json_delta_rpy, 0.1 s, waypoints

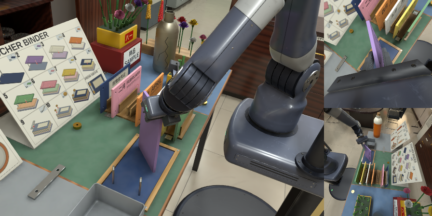R 361 242 182, 46 -41 -79, -66 -75 1, 26. Base. Camera 158 784 621, 26 -77 -58, -91 -40 11

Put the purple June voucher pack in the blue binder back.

{"arm": {"position": {"x": -11.0, "y": 11.5, "z": -5.0}, "rotation": {"roll": -20.9, "pitch": -22.3, "yaw": 4.0}}, "base": {"forward": 0.2, "left": 0.2, "turn_left": 0.0}}
